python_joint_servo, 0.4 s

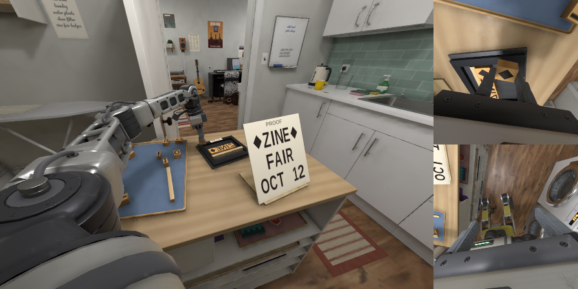R joints 164 32 -117 88 -31 110 -128, 300 -163 430, 0 0 -100, 0 -100 0, 110. L joints 81 69 -73 59 -88 88 132, 484 542 82, 16 -13 -98, 60 80 -1, 39. Torso joints 338. Base. Head 45 32. Camera 104 63 414, 60 60 -52, 71 -71 0
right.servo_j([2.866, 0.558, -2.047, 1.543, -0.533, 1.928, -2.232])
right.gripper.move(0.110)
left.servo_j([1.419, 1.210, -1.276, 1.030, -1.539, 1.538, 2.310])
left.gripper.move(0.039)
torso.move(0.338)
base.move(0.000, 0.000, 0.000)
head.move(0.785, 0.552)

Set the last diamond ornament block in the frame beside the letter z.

right.servo_j([2.866, 0.558, -2.047, 1.544, -0.532, 1.928, -2.232])
left.servo_j([1.473, 0.863, -1.294, 0.787, -1.657, 1.484, 2.651])
left.gripper.move(0.033)
